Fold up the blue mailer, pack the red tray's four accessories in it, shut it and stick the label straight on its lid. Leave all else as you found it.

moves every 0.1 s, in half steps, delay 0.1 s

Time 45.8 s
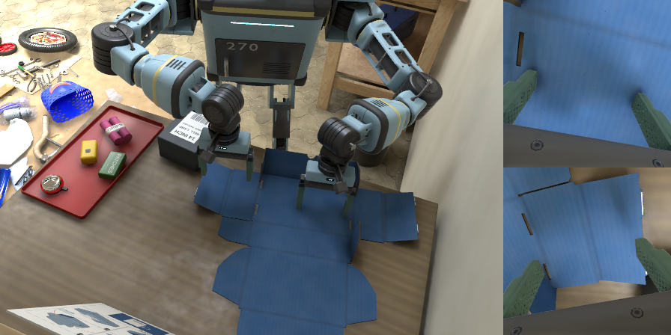C547 R492708428504600499402504517101e431651477 L552725423497598482401500517104e613679482

R524506403497502500500
R526518419486502502500
R529536439474500505500
R526550459471500505500
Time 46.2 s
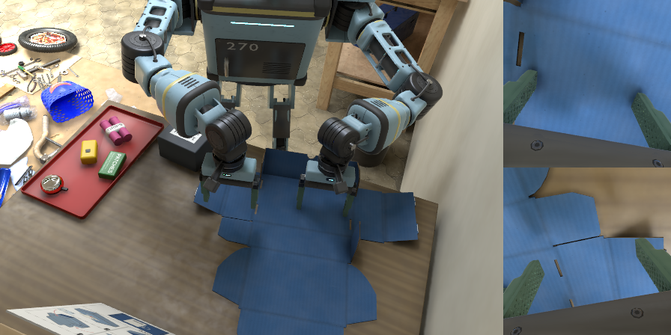C547 R497711412502600492402504517101e446655474 L552725423497598482401500517104e613679481

R520560477475502503500e500514500
R511558488484500501500
R505548494
R502532497
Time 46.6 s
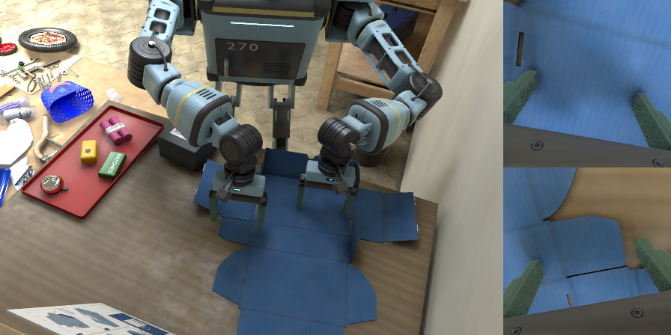C547 R500723408500597477402504517101e446659474 L552725423497598482401500517104e613679481

hold
hold
R511508496
R520504493501502498500
